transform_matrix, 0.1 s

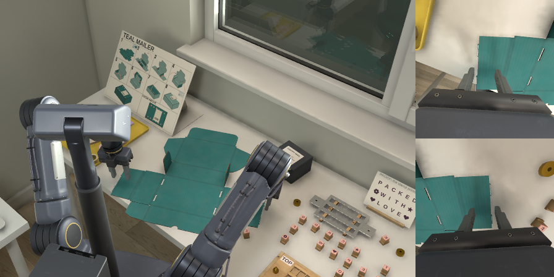R 488 -293 39, 1 10 -100, 0 -100 -10, 43. L 486 215 39, 0 -10 -100, 0 -100 10, 45. Base. Camera -648 -436 1343, 72 21 -66, 28 -96 0
right matrix: 1.000 0.000 0.007 0.488 -0.001 -0.995 0.097 -0.293 0.006 -0.097 -0.995 0.039; gripper: 0.043
left matrix: 1.000 0.000 -0.003 0.486 0.000 -0.995 -0.095 0.215 -0.003 0.095 -0.995 0.039; gripper: 0.045
base: 0.000 0.000 0.000

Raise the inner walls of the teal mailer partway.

right matrix: 1.000 -0.001 0.005 0.488 -0.001 -0.995 0.097 -0.291 0.005 -0.097 -0.995 0.025
left matrix: 1.000 0.001 -0.004 0.486 0.000 -0.995 -0.095 0.215 -0.004 0.095 -0.995 0.025
